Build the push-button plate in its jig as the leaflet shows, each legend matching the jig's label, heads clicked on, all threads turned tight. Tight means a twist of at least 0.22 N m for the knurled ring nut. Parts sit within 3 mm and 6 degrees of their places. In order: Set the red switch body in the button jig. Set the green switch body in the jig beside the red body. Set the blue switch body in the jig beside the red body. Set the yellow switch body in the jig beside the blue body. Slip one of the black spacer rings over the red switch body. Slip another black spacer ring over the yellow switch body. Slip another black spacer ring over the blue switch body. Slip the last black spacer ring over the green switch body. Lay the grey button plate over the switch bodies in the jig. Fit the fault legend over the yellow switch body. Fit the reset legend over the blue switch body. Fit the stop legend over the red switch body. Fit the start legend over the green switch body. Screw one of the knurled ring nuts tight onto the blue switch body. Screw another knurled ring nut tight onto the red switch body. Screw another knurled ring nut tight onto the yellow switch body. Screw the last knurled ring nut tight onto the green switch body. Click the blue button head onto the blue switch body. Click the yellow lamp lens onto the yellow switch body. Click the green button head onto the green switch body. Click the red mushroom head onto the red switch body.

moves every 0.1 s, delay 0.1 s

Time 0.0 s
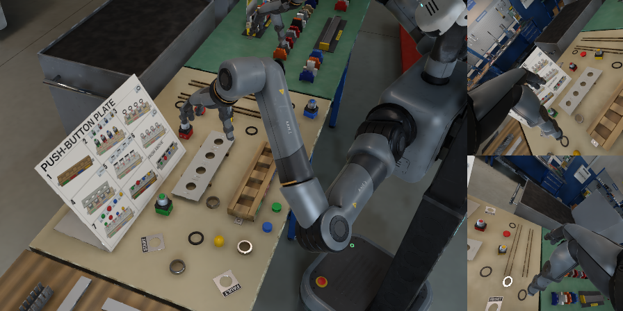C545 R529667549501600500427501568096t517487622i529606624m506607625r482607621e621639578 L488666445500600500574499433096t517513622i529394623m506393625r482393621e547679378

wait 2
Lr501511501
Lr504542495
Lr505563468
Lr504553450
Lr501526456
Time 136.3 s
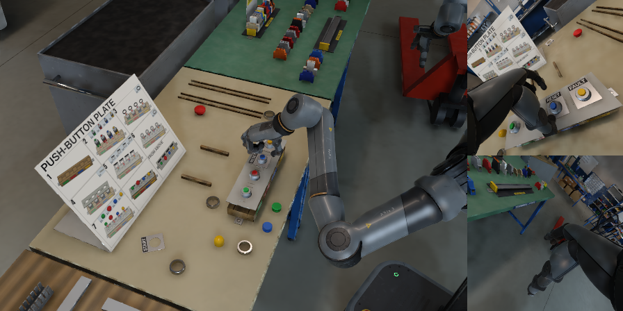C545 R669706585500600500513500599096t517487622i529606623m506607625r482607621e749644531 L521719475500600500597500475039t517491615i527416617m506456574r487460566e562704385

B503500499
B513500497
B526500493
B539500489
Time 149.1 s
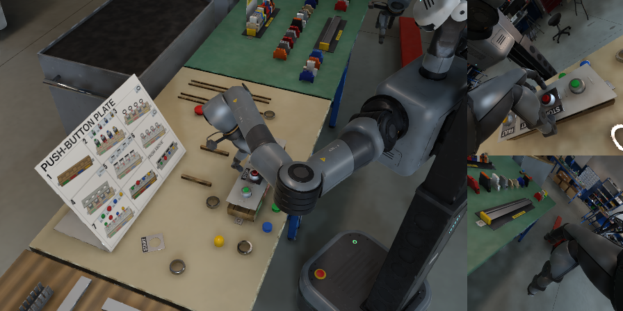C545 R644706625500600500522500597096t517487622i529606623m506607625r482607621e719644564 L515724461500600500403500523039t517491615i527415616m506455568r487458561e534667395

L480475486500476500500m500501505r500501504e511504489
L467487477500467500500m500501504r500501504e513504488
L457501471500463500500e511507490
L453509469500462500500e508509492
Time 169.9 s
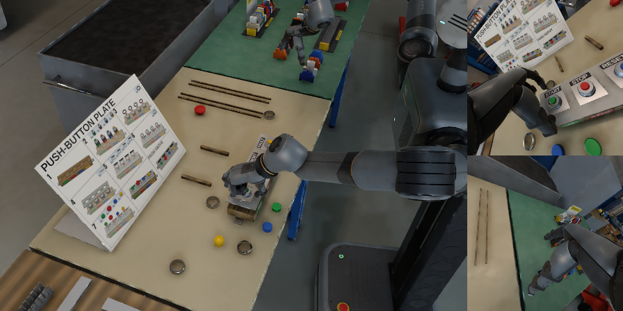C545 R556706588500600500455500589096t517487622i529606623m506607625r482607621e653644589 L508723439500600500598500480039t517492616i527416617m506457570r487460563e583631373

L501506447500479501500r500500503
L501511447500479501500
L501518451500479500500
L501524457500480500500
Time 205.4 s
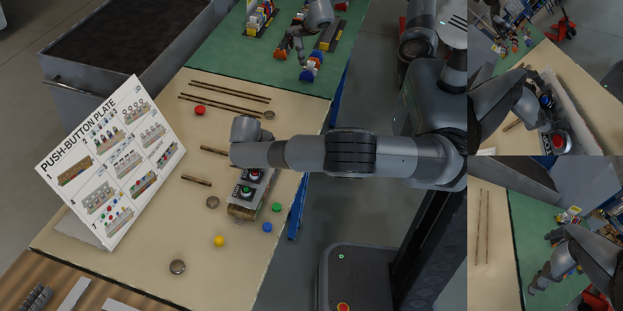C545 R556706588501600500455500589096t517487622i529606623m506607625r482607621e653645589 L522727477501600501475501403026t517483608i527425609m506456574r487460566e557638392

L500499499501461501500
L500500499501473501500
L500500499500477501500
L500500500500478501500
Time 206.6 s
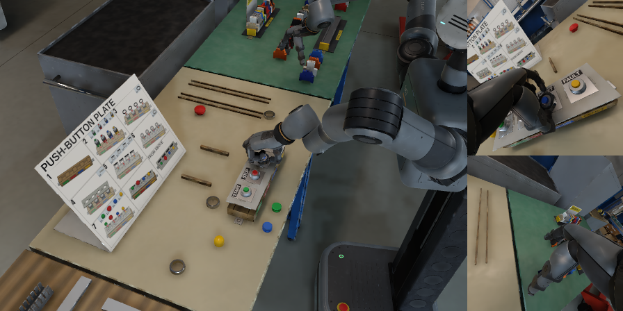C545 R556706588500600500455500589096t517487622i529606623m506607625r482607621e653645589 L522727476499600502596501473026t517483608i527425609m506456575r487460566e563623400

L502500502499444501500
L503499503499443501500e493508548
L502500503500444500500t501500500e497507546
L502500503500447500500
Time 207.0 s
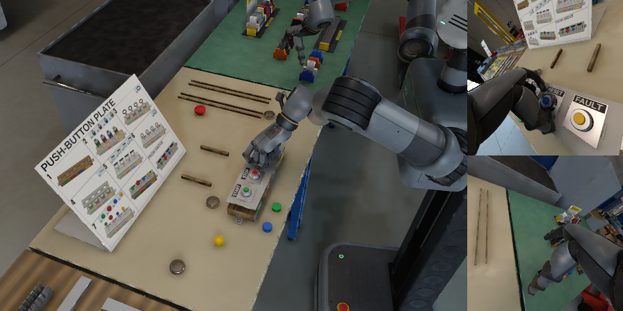C545 R556706588500600500455500589096t517487622i529606623m506607625r482607621e653645589 L523727475499600500584501554026t517483608i527425609m506456575r487460566e558627418

L501501503500457500500e497512528
L501503503500471500500
L500502502500485500500
hold
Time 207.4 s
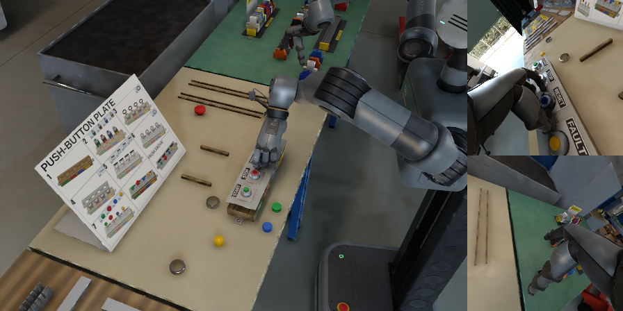C545 R556707588501600500455500589096t517487622i529606623m506607625r482607621e653644589 L524728476499600499526501596026t518483608i527425609m506456575r487460566e557631430

hold
Lt500499500i500501500
Lt500495500i500505500
L500500500500502500500
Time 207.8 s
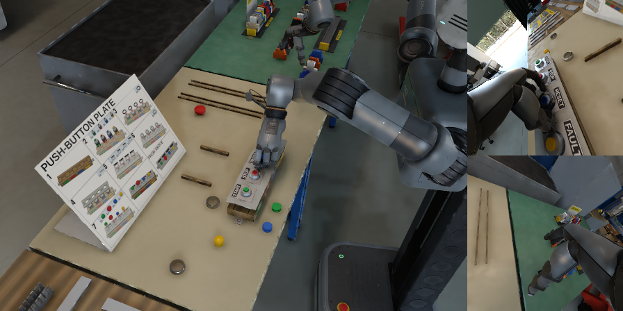C545 R556706588500600500455500589096t517487622i529606623m506607625r482607621e653644589 L524728476500600499522501598025t518482608i527425609m506456575r487460566e557632431

L500500500500504500500t500499500i500505500
L500500499500508500500t500499500i500503499
L500500499500515500500t500492498i499509496m500500498r500500498
L500500499500524500500t501485496i499514494m500500497r500500497
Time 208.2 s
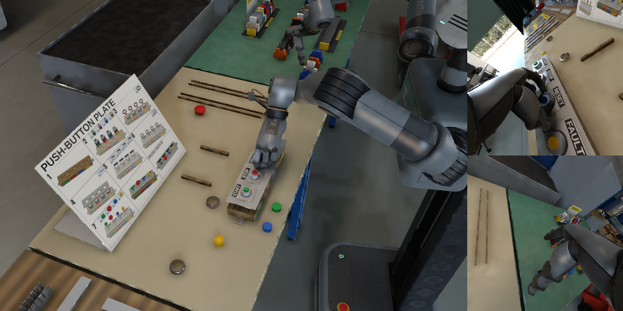C545 R556706588500600500455500589096t517487622i529606623m506607625r482607621e653644589 L524728476500600499531501595022t518481608i526429609m506456575r487460566e557632430

L499500498500537500500t501484495i499515493
L498500498500547500500t502483495i499516493m500500497r500500497e507484472
L499500498500551499500t503482495i499516493m500500497r500500497
L499500498500552499500m500500497
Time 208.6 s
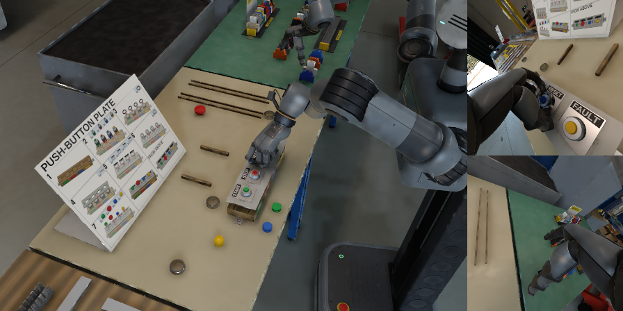C545 R556707589500600500455500589096t517487622i529606623m506607625r482607621e653645589 L523728476499600499578501562019t516479608i526430609m506456571r487460563e559627422

L498500499501552500500m500500497r500500497e506494456
L499500499501553500500
L499501500500553500500t504483494m500500497r500499497e503515444
L499501501500552500500e502526442
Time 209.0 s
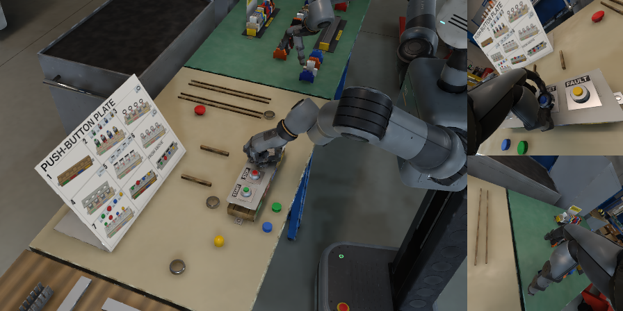C545 R556706588500600500455500589096t517487622i529606623m506607625r482607621e653644589 L523728476499600500600501499019t516478608i526430609m506456568r487460560e561625404

L499501501501552500500m500500497r500499498e507516458
L499501501501553499500
L499501502500553499500
L498500503501550500500m500499499r500499499
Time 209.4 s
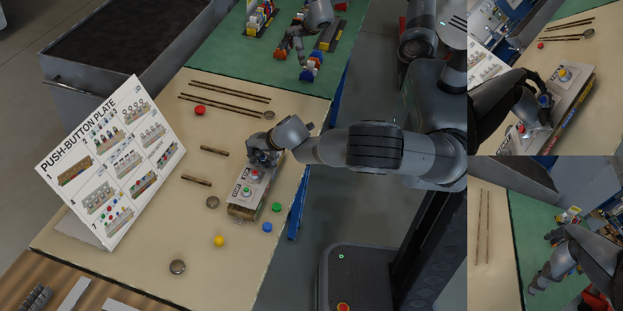C545 R556706588501600500455500589096t517487622i529606623m506607625r482607621e653645589 L522728476499600500570501429019t515478608i526430609m506456565r487459557e564630387

L498499502502539500500e501482531
L499499502501528500500e494500514
R500500500 L500500500499522499500e492507505
L500500501499521499500
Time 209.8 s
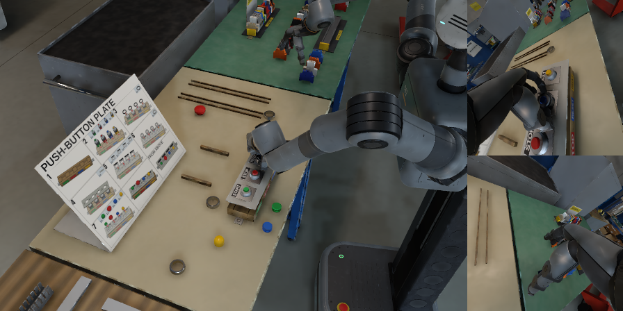C545 R556706588500600500455500589096t517487622i529606623m506607625r482607621e653645589 L522728477499600502514502401020t515479608i526431609m506455564r486458556e564623397

L500500501500521500500e491511503
L500500501500521500500e490515499
L500500501500520499500e490516500
L500500501500514499500
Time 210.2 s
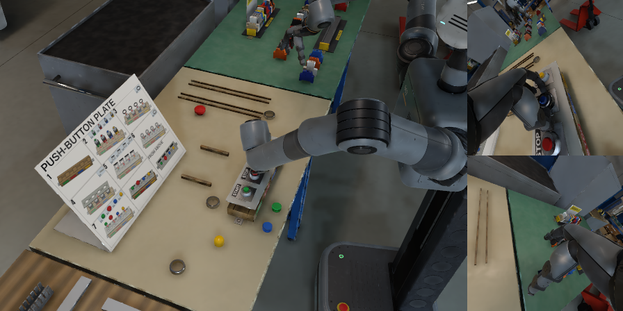C545 R556706588500600500455500589096t517487622i529606623m506607625r482607621e653644589 L522728477500600501483501402020t516479608i526430609m506455564r486458556e561627399

hold
hold
hold
L500500501500501500500t505480492i499519491
L500500501500505500500t505476490i498522489e497506498
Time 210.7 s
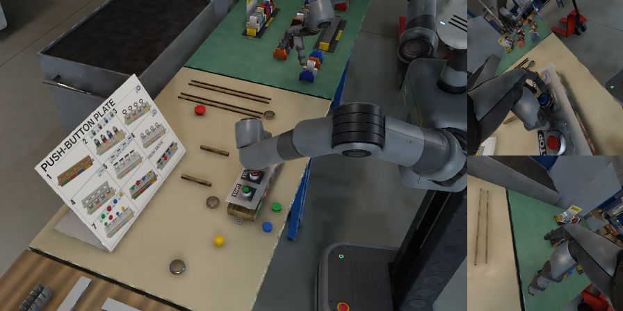C545 R556706588500600500455500589096t517487622i529606623m506607625r482607621e653645589 L522728477501600501475502403020t516479608i526430609m506455564r486458556e559630399

L501500501500511500500t505475490i498522488e494512497
L501500501500518500500r500499500e491516500
L501500502500524500500e488520504
L501500502500526500500e488522505
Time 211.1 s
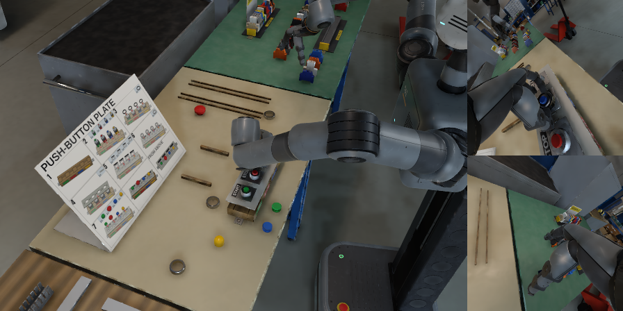C545 R556706588500600500455500589096t517487622i529606623m506607625r482607621e653645589 L522728478500600501460501408020t516479608i526431609m506455564r486457556e557634399

L501500502500526500500e488522509
L502500501500526499500
L502500501500527499500
L502500501500527500500
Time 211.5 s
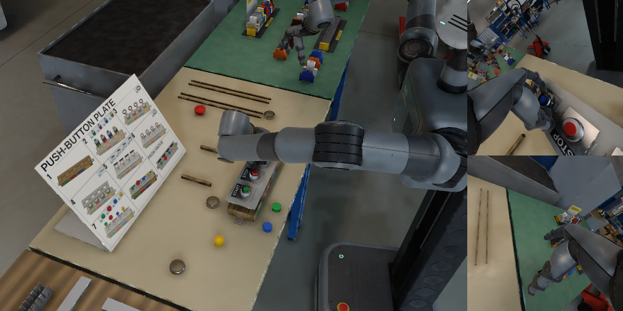C545 R556706588500600500455500589096t517487622i529606623m506607625r482607621e653644589 L523728478501600501429502430020t517479608i526430609m506455564r486457556e552642402

L502500501500527500500
L502499501499526500500
L502499500499525500500
L502500500500520499500
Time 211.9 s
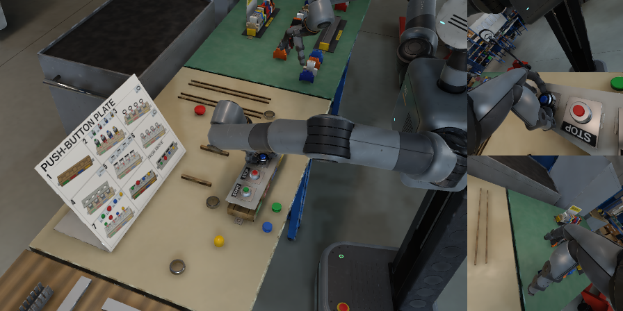C545 R556706588501600500455500589096t517487622i529606623m506607625r482607621e653644589 L523728478501600501408501461020t519479608i526430609m506455564r486457556e549646411

L502500500500514499500
L501500500500494501500
hold
L500499500500496500500
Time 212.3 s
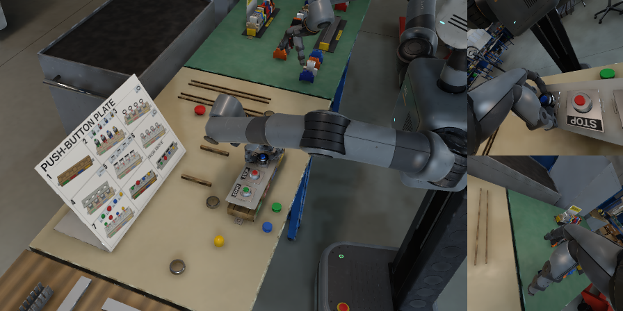C545 R556707588501600500455500589096t517487622i529606623m506607625r482607621e653644589 L523728478501600500404501474021t520479608i526430609m506455564r486457556e549647414

hold
hold
hold
L501499501500506500500
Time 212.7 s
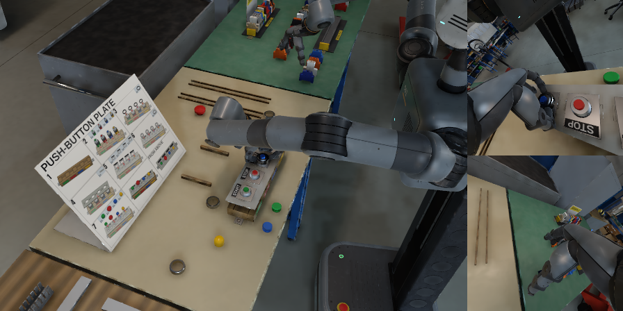C545 R556706588501600500455500589096t517487622i529606623m506607625r482607621e653644589 L523728478501600500405501470020t519479608i526430609m506455564r486457556e549647413

L501498501500511500500
L500498501500513500500
L500498500500513500500
L501499499500511500500
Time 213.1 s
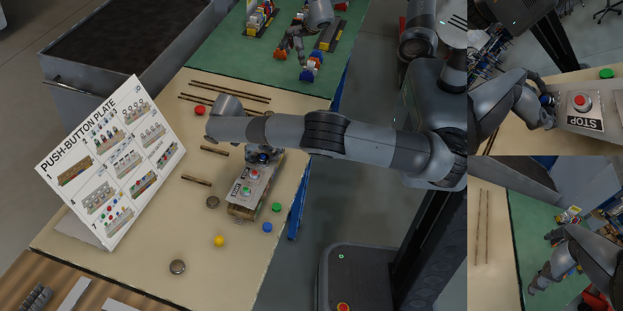C545 R556706588501600500455500589096t517487622i529606623m506607625r482607621e653644589 L523728478501600500402501481021t522480609i526430609m506455564r486457556e549647416

L501499500500508500500t498474488i498522488
hold
hold
hold
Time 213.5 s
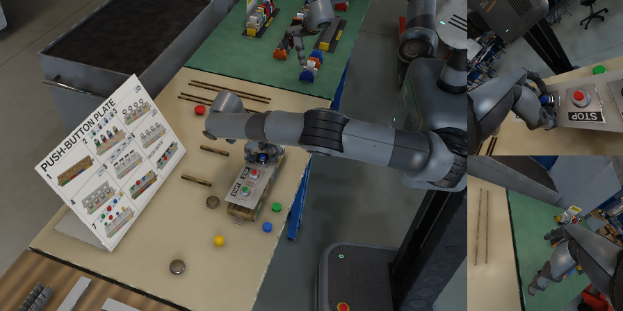C545 R556706588501600500455500589096t517487622i529606623m506607625r482607621e653644589 L523728478501600500400501491020t522479609i526430609m506455564r486457556e549648418

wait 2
Lt498486495i499512495
L501498501t500501500i500501500
L501497501i500499500
L501496501t500502500i500498500
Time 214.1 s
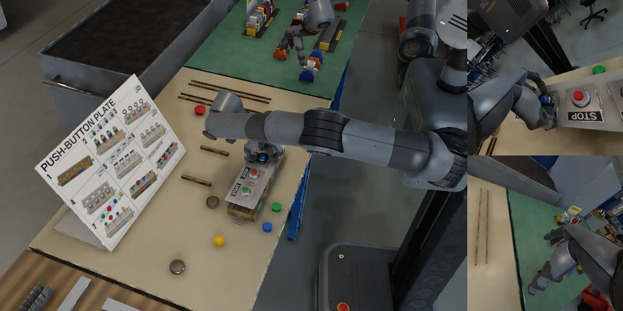C545 R556706588501600500455500589096t517487622i529606623m506607625r482607621e653644589 L523728478501600500400501492020t522479609i526430609m506455564r486457556e549648418

L500495501t500502500i500498500
L500493500t500503500i500497500
L500488500t498508503i501491502m500501504r500502504
L498482498500498500500t497506502m500500506r500503506
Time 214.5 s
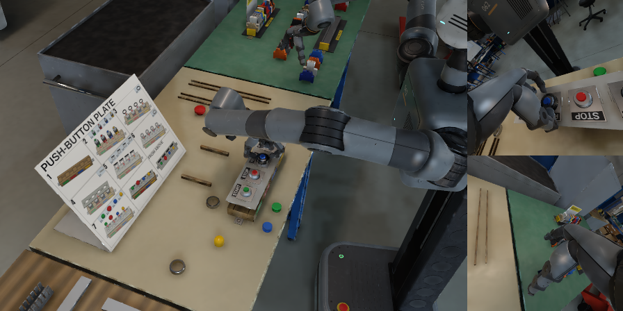C545 R556706589500600500455500589096t517487622i529606623m506607625r482607621e653644589 L523725478501600500400501492025t522483609i526427610m506455564r486457557e549647418

L490476492500490500500t497504501m500500506r500503507
L481476484500481500500t497501500m500500506r500501506e503490483
L469490474500475500500m500501505r500500504
L460505468500471500500m500501504e497515474
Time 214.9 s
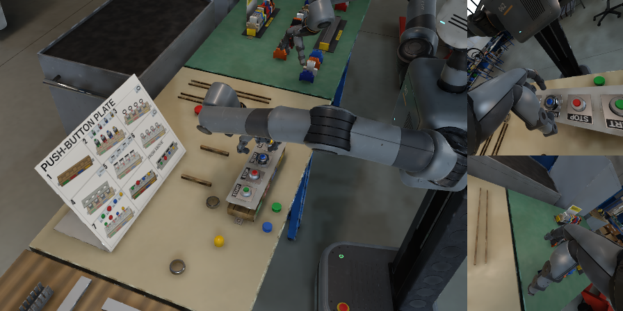C545 R556707589500600500455500589096t517487622i529606623m506607625r482607621e653644589 L518716474501600500404501474034t518488611i527420611m506456571r487460565e550643414

L456515465500470500500r500500501e495524474
L456518466500470500500r500500501e497522479
L457519466500470500500m500500501e499520483
L460521468500471501500
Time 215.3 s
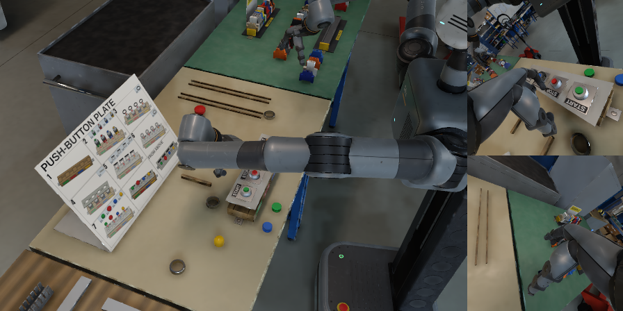C545 R556706588500600500455500589096t517487622i529606623m506607625r482607621e653644589 L499722458502600501425502434034t517488611i527420611m506456574r487460566e549651404

L467525474500473501500
L475528480500477501500
L485525489500484501500
L495518497500491501500
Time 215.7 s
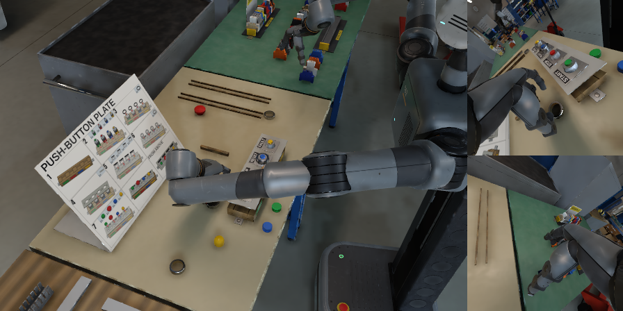C545 R556706588500600500455500589096t517487622i529606623m506607625r482607621e653644589 L486733448501600501454501411034t517488611i527420611m506456575r487460567e548660399

L500509501
L501504501
hold
hold
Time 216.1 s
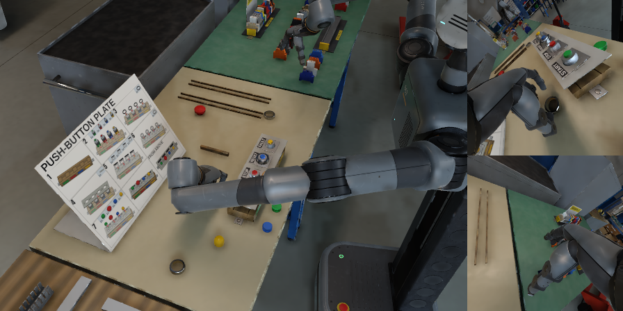C545 R556706588500600500455500589096t517487622i529606623m506607625r482607621e653644589 L485737448501600501459501409034t517488611i527420611m506456575r487460567e548662397

hold
L500506500
L500513501500499500500
L500515501
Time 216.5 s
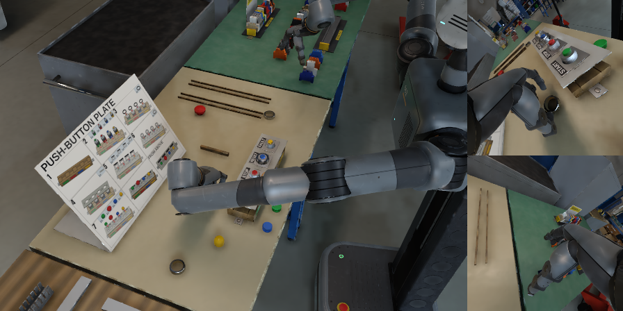C545 R556706588500600500455500589096t517487622i529606623m506607625r482607621e653644589 L485739448501600501459501409034t517488611i527420611m506456575r487460567e548663397

L500512500
L500510500
L500507500
L500504500
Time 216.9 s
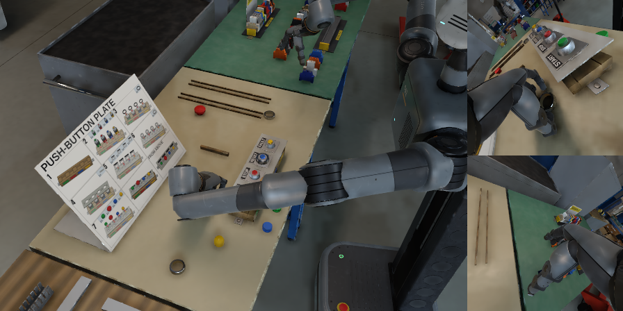C545 R556706588500600500455500589096t517487622i529606623m506607625r482607621e653644589 L485744448501600501459501409034t517488611i527420611m506456575r487460567e548666398

hold
Lt500499500
hold
Lt500497497i500503497
Lt500495497i500506497
L501500500
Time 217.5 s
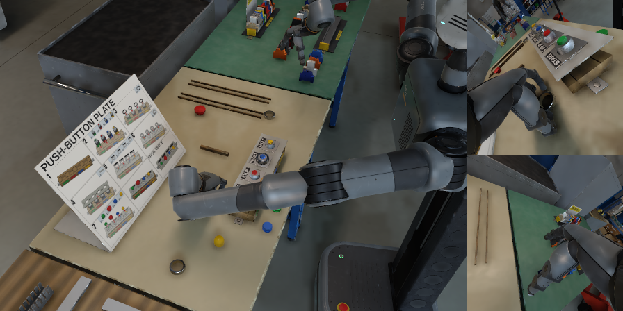C545 R556706588500600500455500589096t517487622i529606623m506607625r482607621e653644589 L485744448500600501459501409032t518487610i527420611m506456575r487460567e548667398

Lt500495499i500505500
Lt500495500i500505500
Li500505500
Li500505500
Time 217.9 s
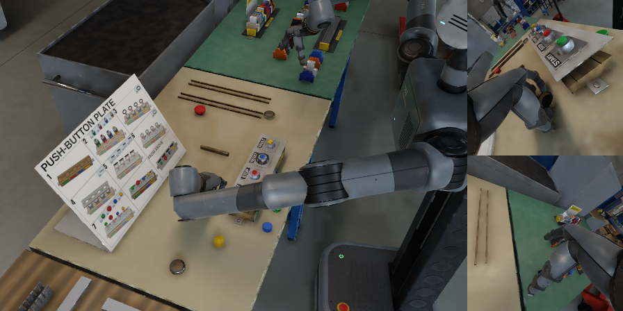C545 R556706588500600500455500589096t517487622i529606623m506607625r482607621e653644589 L485744448500600501459501409022t518480607i526428609m506456575r487460567e548667398

Lt500501500i500501500
Lt500498499i500503499m500500498r500500498
Lt501495499i500504498m500500497r500500497
hold
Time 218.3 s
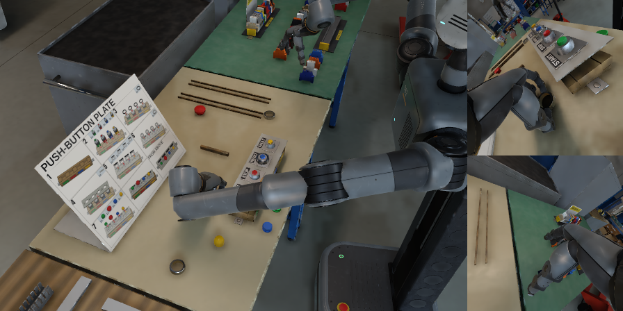C545 R556706588500600500455500589096t517487622i529606623m506607625r482607621e653644589 L485744448501600501459501409021t517480607i526429609m506456574r487460566e548667398

Lt500494499i499507498m500500497r500500497
Lm500500497r500500497
Lm500500497
Lm500500497r500500497
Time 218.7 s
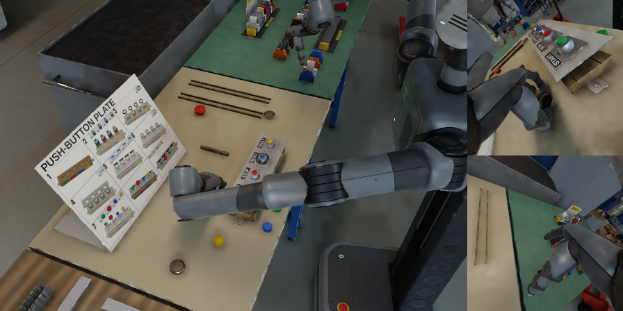C545 R556706588500600500455500589096t517487622i529606623m506607625r482607621e653644589 L485744448501600501459501409020t516479607i526430609m506456570r487460562e548667398

hold
L500498500t502494499m500500497r500499497
L500496500
L500493500m500500497r500499498
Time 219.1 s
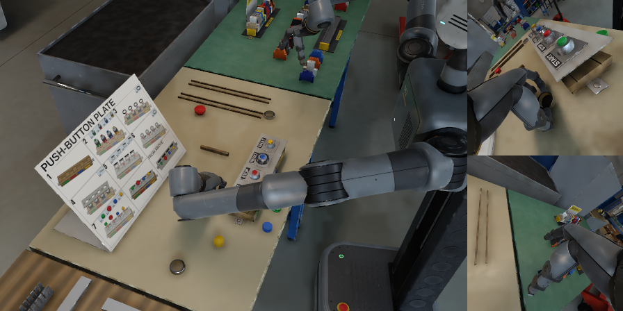C545 R556706588500600500455500589096t517487622i529606623m506607625r482607621e653644589 L485743448501600501459501409020t517479608i526430609m506456567r487459559e548667398

L500490500
L500482500500499500500
L502475500500495500500m500499498r500499499
L511466503500484500500
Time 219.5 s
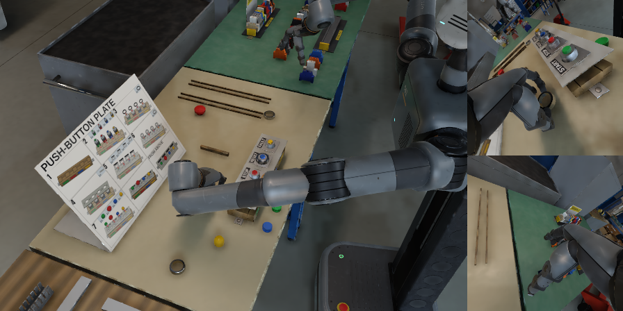C545 R556706588501600500455500589096t517487622i529606623m506607625r482607621e653644589 L485737448500600501461501408020t517479608i526430609m506456565r487458557e548664397

L522461508500473500500
L535466513500467500500
L545478517501466500500
L551488519501466500500e534470468
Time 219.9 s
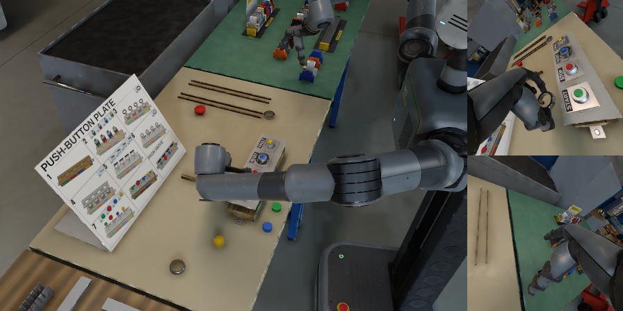C545 R556706588501600500455500589096t517487622i529606623m506607625r482607621e653644589 L496723452500600500500500400020t517479608i526430609m506455563r486458557e557647383

L549494520500468500500e529476478
L538500516501476499500e518483490
L524503510501485499500e509489497
L511505504501492499500e502496500
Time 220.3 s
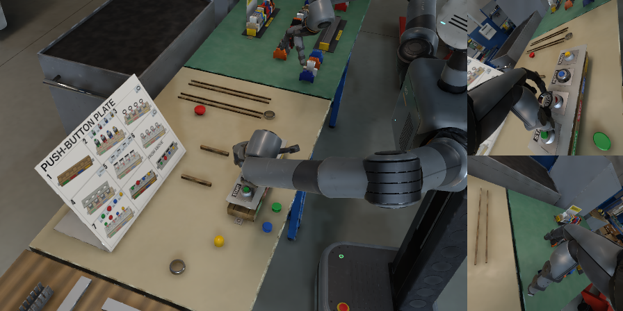C545 R556706588500600500455500589096t517487622i529606623m506607625r482607621e653645589 L514721459499600501540501408020t517479608i526430609m506455563r486458557e569635373

L503504502e499501500
Le499503500
hold
hold
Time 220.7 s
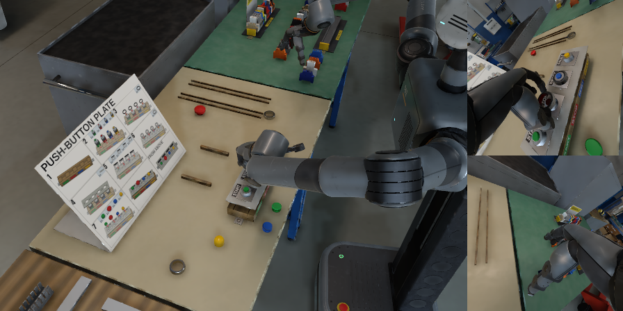C545 R556707588501600500455500589096t517487622i529606623m506607625r482607621e653645589 L515722460499600502544502410020t517479608i526430609m506455563r486458557e570635373

hold
hold
hold
L499501500499500500500
L498502501
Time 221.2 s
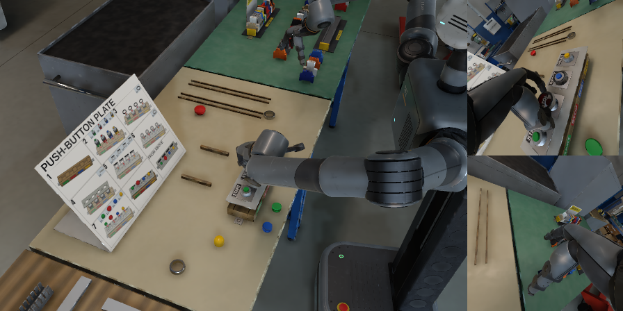C545 R556706588500600500455500589096t517487622i529606623m506607625r482607621e653645589 L515722460499600502544502410020t517479608i526430609m506455563r486458557e570635373

L499502502
L500502501
L500503500
L500504500
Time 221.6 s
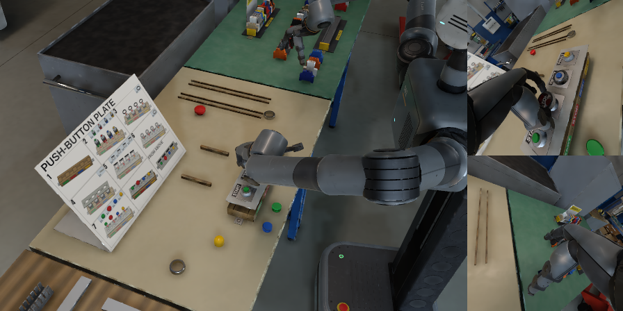C545 R556706588500600500455500589096t517487622i529606623m506607625r482607621e653645589 L515723460499600501544501410020t517479608i526430609m506455563r486458557e569635374

L500504500
L500504500
L500504500
L501504500
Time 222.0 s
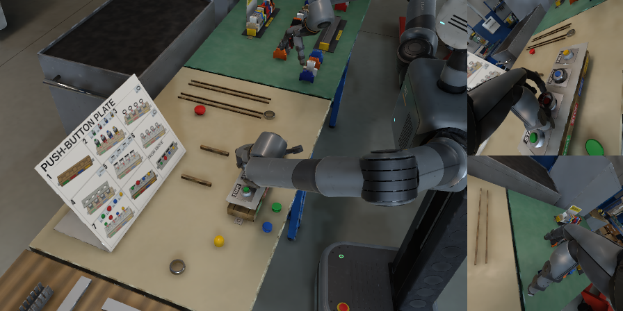C545 R556706588500600500455500589096t517487622i529606623m506607625r482607621e653645589 L515725460500600501544501410020t517479608i526430609m506455563r486458557e568636374

L501504500
L500505500
hold
hold
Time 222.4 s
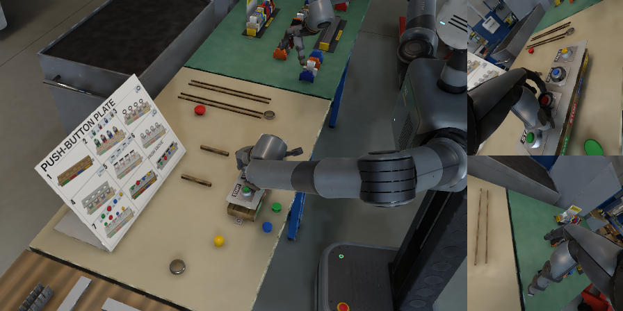C545 R556706588500600500455500589096t517487622i529606623m506607625r482607621e653645589 L515727460500600501544501410020t517479608i526430609m506455563r486458557e568636375

L500500501500510500500t502493498i499507498
L500500501500522500500t502490497i499509497
L500500502500537499500i499510497
L500500502500550499500
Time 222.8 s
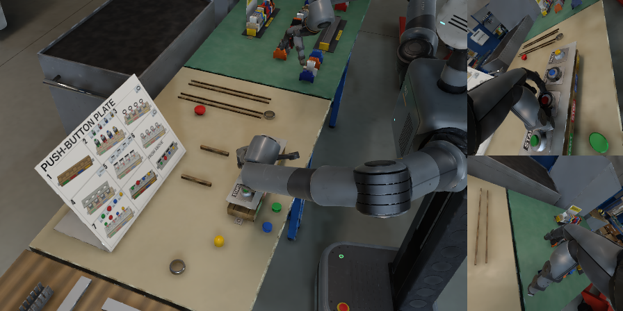C545 R556706588500600500455500589096t517487622i529606623m506607625r482607621e653645589 L515727460500600500523501403020t517479608i526430609m506455563r486458557e567641373

L501500503500557499500
L501500503500558500500
L502500502500557500500
L502499502500558499500e477509548
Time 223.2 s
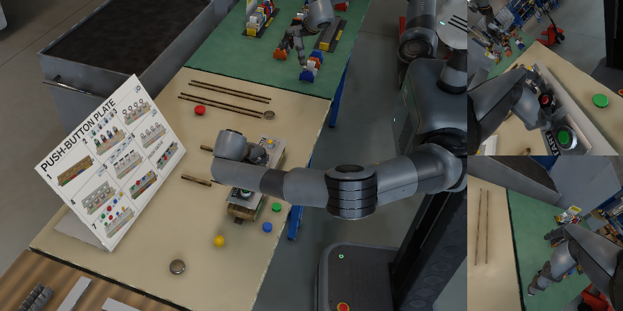C545 R556706588500600500455500589096t517487622i529606623m506607625r482607621e653645589 L515727461500600501444501417020t518479608i526430609m506455563r486458557e557653381

L502499501499558499500
L502499500499558500500
L502499500499558501500
L502499499499557500500
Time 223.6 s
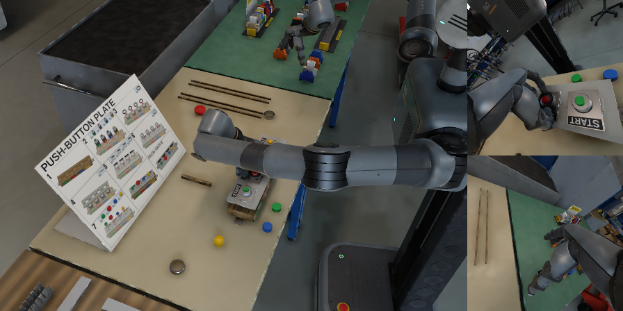C545 R556707588501600500455500589096t517487622i529606623m506607625r482607621e653644589 L517727462502600501401502489020t518479608i526430609m506455563r486458557e548657401

L501499498498557500500e500488535
L501499498498558501500
L500499497499558501500
L499499497499557500500
